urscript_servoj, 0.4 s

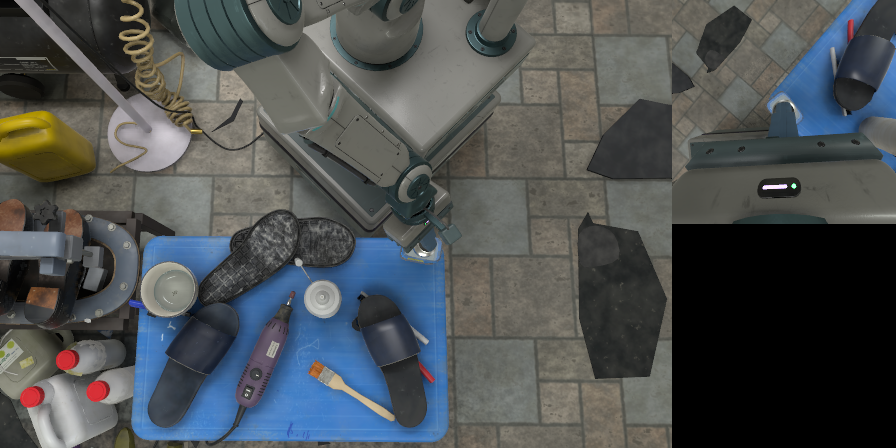R joints -4 43 51 143 43 -17 87, 258 334 122, 0 46 -89, 100 1 0, 0. Torso joints 299. Camera 475 314 1075, -13 -12 -98, -71 70 0
servoj([-0.0651, 0.7521, 0.8937, 2.4934, 0.7424, -0.3026, 1.5101])
rq_move(255)
set_torso([0.299])

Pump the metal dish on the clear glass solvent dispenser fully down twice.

servoj([-0.0702, 0.7948, 0.8847, 2.4881, 0.7220, -0.3349, 1.5084])
rq_move(254)
